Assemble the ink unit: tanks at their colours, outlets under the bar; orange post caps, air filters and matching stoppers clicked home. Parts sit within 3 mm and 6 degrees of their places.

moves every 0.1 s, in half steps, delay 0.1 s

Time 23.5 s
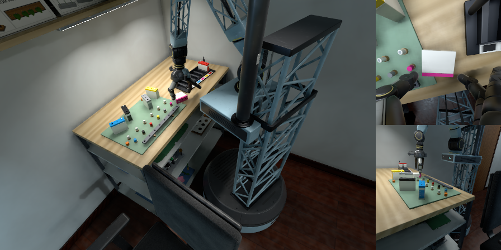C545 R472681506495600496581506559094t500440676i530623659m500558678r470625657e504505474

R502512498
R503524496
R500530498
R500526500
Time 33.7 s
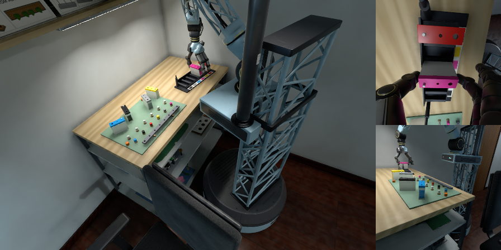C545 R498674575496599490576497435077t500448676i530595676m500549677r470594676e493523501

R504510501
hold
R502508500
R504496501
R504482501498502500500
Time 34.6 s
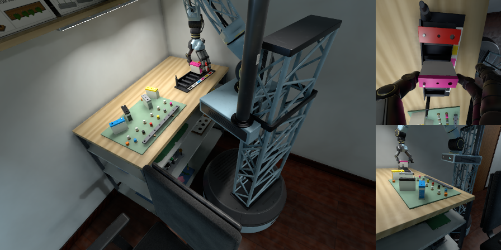C545 R499668575493599485576496435078t500448676i530595676m500549677r470594676e497520502

R505500505488500508500
R502500502495500503500
hold
hold
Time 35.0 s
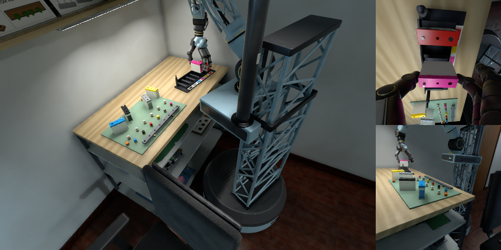C545 R500667576486596478576496436078t500448676i530595676m500549677r470594676e501521508

hold
hold
hold
R502502500497500504500
R502506502493500507500
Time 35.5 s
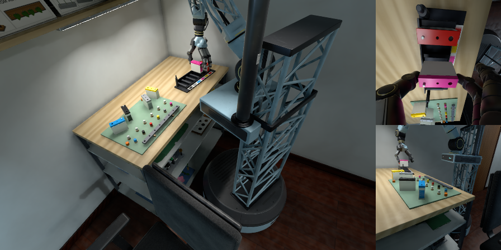C545 R500667576486596478577496436078t500448676i530595676m500549677r470594676e501521508

R503510505488500510500
R505512505485500514500
R504512503485500514500
R504508503490500510500
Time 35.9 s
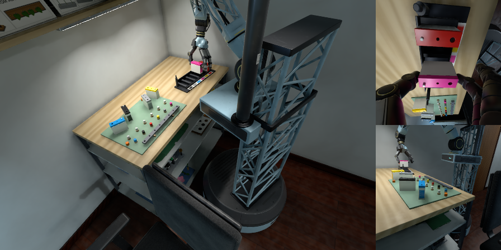C545 R501669576480593471577497436078t500448676i530595676m500549677r470594676e503524514

R500504502495500505500
hold
hold
hold
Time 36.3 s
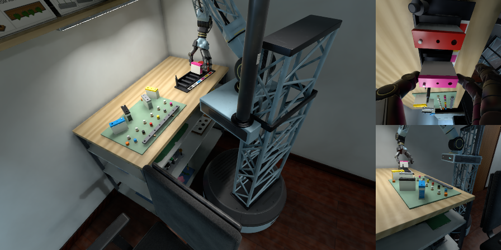C545 R501670577475591466577497436078t500448676i530595676m500549677r470594676e505526519

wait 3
R500502500
R498506502
R495510503
R495512503
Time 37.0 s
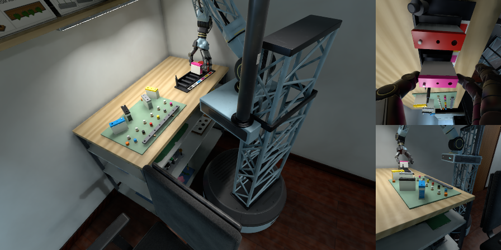C545 R501671577475591466577497436078t500448676i530595676m500549677r470594676e505527519

R497512504
R502508502
R503504505
R505502505500500498500
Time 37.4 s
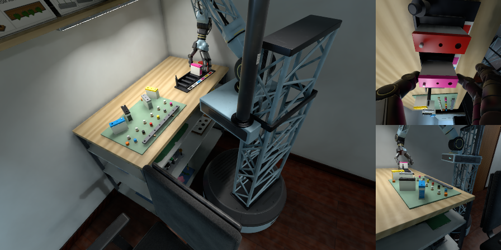C545 R500673578475591466577497436078t500448676i530595676m500549677r470594676e504528520

R500506502505500495500
R495512493512500490500
R492516488515500486500
R492516488515500486500
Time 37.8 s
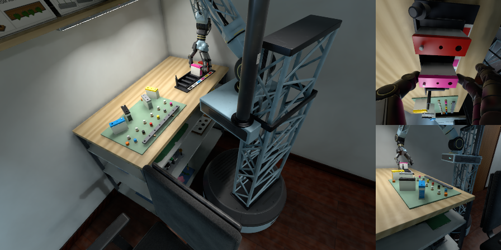C545 R500675578478593469577497436078t500448676i530595676m500549677r470594676e502528519

R493512493512500490500
R497506493510500492500
R499502496
R498500498502500498500
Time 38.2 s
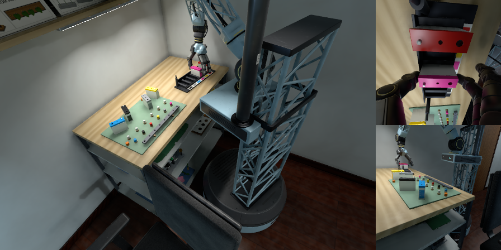C545 R499678576486596477576496435078t500448676i530595676m500549677r470594676e498527513

hold
hold
R500502500t500515499m500477497
Rt500499500m500499500
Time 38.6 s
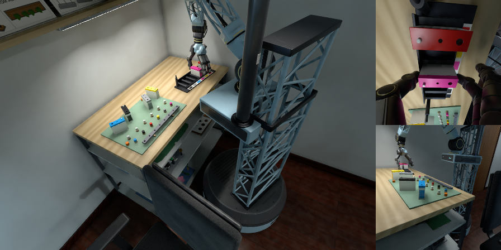C545 R499678576486597479576496435078t500448676i530595676m500549677r470594676e497527512

Rm500501500
hold
R500502500t500499500
Rt500498500i500502499m500501500r500502499
Rt500496501m500502500
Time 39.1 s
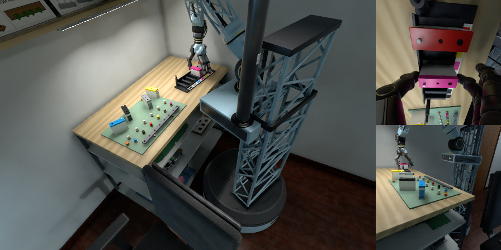C545 R499678576486597478576496435083t500445676i530595676m500552678r470594676e497527512

hold
R500498500t500486500i500529481m500508501r500529481
R500486500t500491499
R498472498500498500500t500497499m500505500r500524484e499486482
R485452483500488500500t500494500i500508494m500496500r500509494
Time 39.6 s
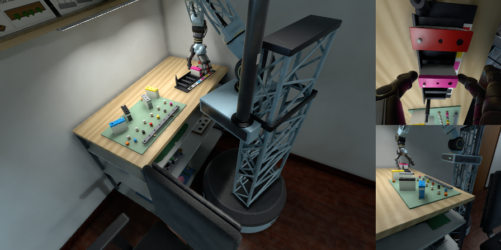C545 R499677576486597478576496435099t500436676i530616664m500558678r470615664e498526512

R465442467502476498500t500505501i500498502m500481499r500499502
R442456449504458499500t500496500i500501500m500501500r500501500
R425482432504444499500t500501500
R414498424505440497500t500503499
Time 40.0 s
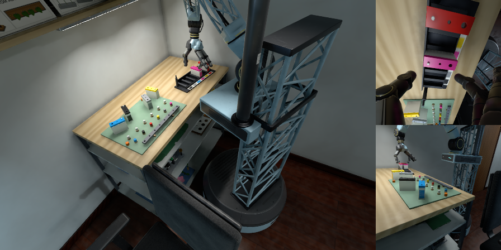C545 R492667570490597478586497449090t500435677i530622659m500548678r470623658e498520502

R413498421505438497500t500505499
R415498420504438499500
R415500420504438501500
R416500422506440503500
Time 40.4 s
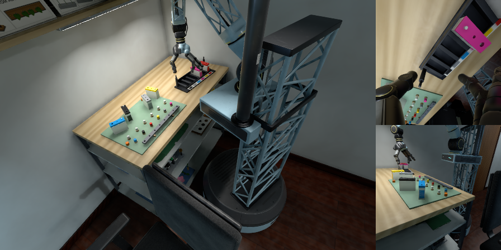C545 R474667553502598480600497492098t500438676i530625657m500559678r470623658e493517489

R417500420506440503500
R416500422506438503500
R415500422504438503500
R415500422504440503500
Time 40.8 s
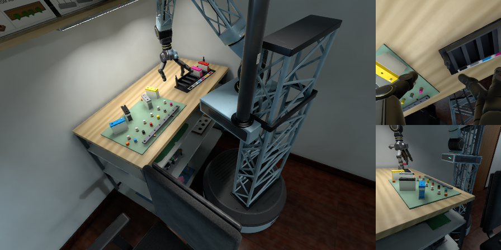C545 R457667537508599486593498537097t500438676i530625657m500559678r470623658e490514477

R417500420503440505500
R417498420503440505500
R416498422503440507500
R416500422503438507500
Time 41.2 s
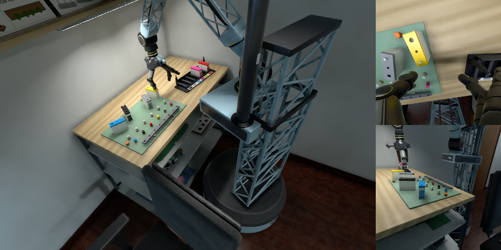C545 R439667520510599493568498574097t500438676i530625657m500559678r470623658e487514468

R419500420501438506500
R419500420501440506500
R418500422501440506500
R416500422499440506500
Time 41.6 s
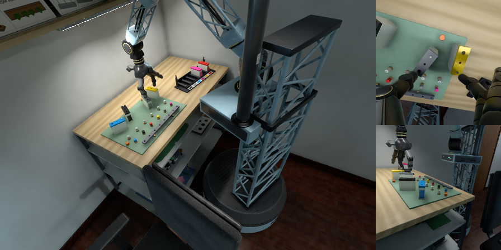C545 R422667504508600499528499596097t500438676i530625657m500559678r470623658e484516462

R418500422499440508500
R418500422497438508500e479516482
R420500423497440506500e476520486
R429502432497448506500e477520492
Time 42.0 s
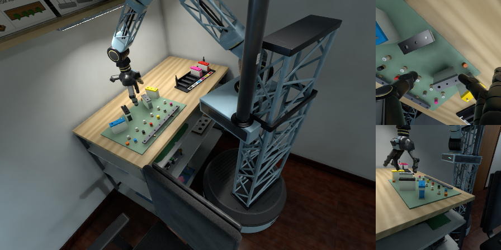C545 R404667488504600501483500599097t500438676i530625657m500559678r470623658e480519458

R441508445497456506500e480520498
R458510460497468506500
R472512473497480504500
R484510487500490502500
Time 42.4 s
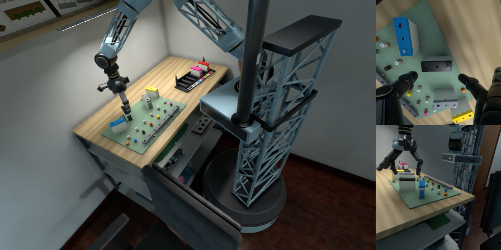C545 R391669475501600501452500588097t500438676i530625657m500559678r470623658e475523456

R493506495500496502500
hold
hold
R500500500500500500500
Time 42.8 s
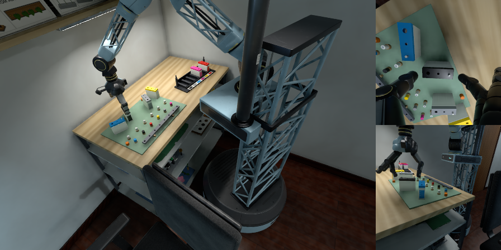C545 R389670473500600500447500585097t500438676i530625657m500559678r470623658e474525456

R500500500
hold
hold
hold
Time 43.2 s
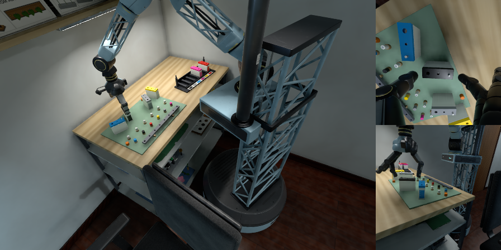C545 R389670473500600500447500585097t500438676i530625657m500559678r470623658e474525456

R500506500
R502514500
R502526500
R502532502t500502500m500499500
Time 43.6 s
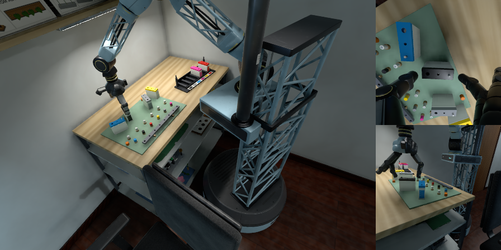C545 R389672473500600500447500585097t500438676i530625657m500559678r470623658e473525456

R502528502t500505500m500495500
R500518502t500508500m500492500
R502508500t500500501m500499500
Rt500506500i500498502m500490499r500499500
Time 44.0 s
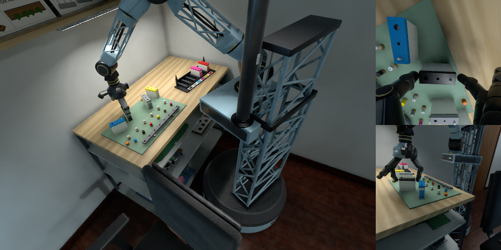C545 R389677474500600500447500585090t500442676i530625657m500555678r470623658e471528457

Rt500516499i500495504m500475497r500497503
R500500500t500528497i500492506m500460492r500494505
Rt500527496i500492506m500463492r500493505
Rt500527496i500492506r500492506
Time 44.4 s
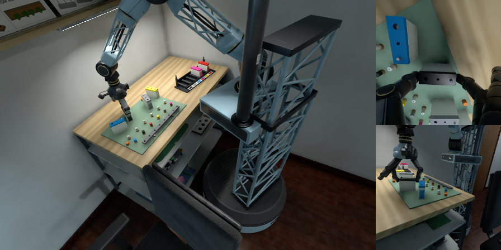C545 R389678474500600500447500585079t500446676i530620661m500548678r470619662e471528457

R500498500t500522497i500492505m500472495r500492506
R500486500t500518498i500492505m500477496r500492505
R500470502t500516498i500492505m500480497
R502442502t500514499i500492505m500481498r500497502
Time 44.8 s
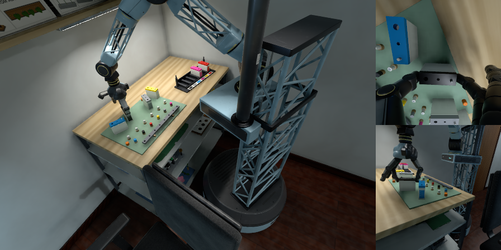C545 R389677473500600500447500585079t500447676i530610668m500549678r470610669e471528457

R508418503t500513499i500492505m500482498r500495503
R526408515500498502500i500492504m500483498r500494503
R549418531498496502500i500492504m500482498r500497502
R575450548498494502500i500493503m500481497r500498501
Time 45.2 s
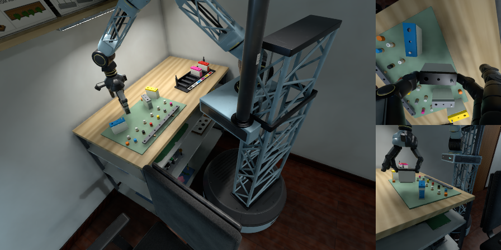C545 R391662475499600500447499585079t500447676i530601673m500550678r470603673e479520457

R590482555498492502500i500496502m500480497r500497501
R595504558495492503500r500499500
R595508560495492503500m500481498r500498500
R597510562497490504500r500497501
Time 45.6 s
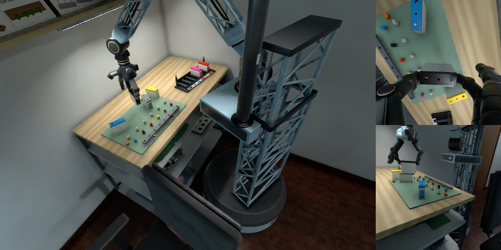C545 R408656485497600498443500582079t500447676i530595676m500549678r470599675e493510463

R597510560498490502500
R597510560498492502500r500496502
R597510560495492503500t500516498m500476496
R597510560495492503500t500517498m500474495
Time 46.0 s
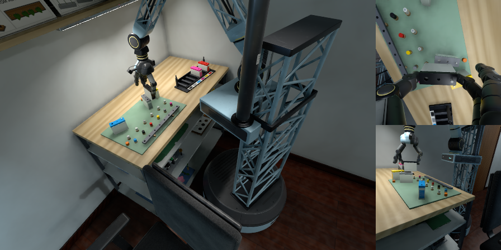C545 R428659498495600496437500578079t500447676i530595676m500550678r470597675e504504471

R597510562498492502500t500522497i500501500m500466493
R595510560498492502500t500528495m500457488
R595510558496492501500t500529495m500456488
R597510562495492503500t500530495i500499500
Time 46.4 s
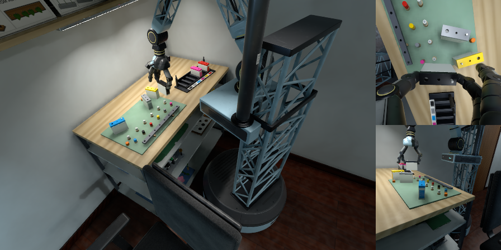C545 R449661510492599493432500574078t500448676i530596676m500549678r470595676e515501479

R597510562497492504500
R597510562498492502500
R590512563496492501500m500456488
R576514577496492501500
